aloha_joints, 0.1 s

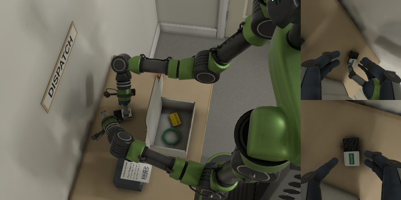R joints -1 23 67 47 -98 68, 603 -106 918, 11 18 -98, 39 -91 -12, 60, tips 0 -38 145, 12 38 147, -12 38 146. L joints -10 9 93 49 -52 127, 619 16 1003, 30 -36 -88, 57 -68 47, 50, tips 0 34 145, 12 -33 146, -12 -33 146. Torso joints 759. Base. Camera 192 592 2437, 18 -44 -88, -97 -21 -9
[-0.176, 0.149, 1.628, 0.862, -0.905, 2.213, 0.40, 0.000, 0.034, 0.145, 0.012, -0.033, 0.146, -0.012, -0.033, 0.146, -0.022, 0.399, 1.165, 0.822, -1.711, 1.192, 0.47, 0.000, -0.038, 0.145, 0.012, 0.038, 0.147, -0.012, 0.038, 0.146, 0.759, 0.000, 0.000, 0.000]

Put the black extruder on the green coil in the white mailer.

[-0.176, 0.149, 1.628, 0.862, -0.904, 2.212, 0.40, 0.000, 0.034, 0.145, 0.012, -0.033, 0.146, -0.012, -0.033, 0.146, -0.022, 0.409, 1.063, 0.817, -1.637, 1.138, 0.40, 0.000, -0.031, 0.144, 0.012, 0.032, 0.146, -0.012, 0.032, 0.145, 0.759, 0.000, 0.000, 0.000]
